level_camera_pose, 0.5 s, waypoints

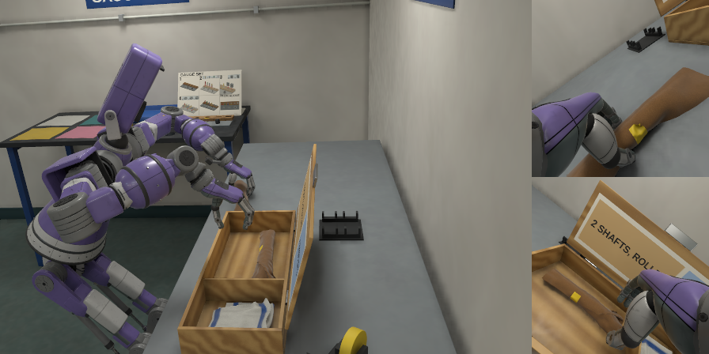R -126 594 1184, 5 100 -1, 100 -5 -1, 52, tips 15 13 124, 21 80 125, 4 80 126, -12 80 122. L -138 753 1735, 0 100 -5, -99 1 14, 30, tips 18 -18 125, 20 -64 126, 4 -61 126, -13 -58 122. Base. Camera 1628, -2 37 93, 100 6 0
R468649546505600499600495499052t500500500i500500500m500500500r500500500 L466688684500600495401501514030t500500500i500500500m500500500r500500500 B500500500

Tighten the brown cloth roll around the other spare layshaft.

Rm500499500 L465685684499600494401500514015t500463488i500520493m501513495r501505498
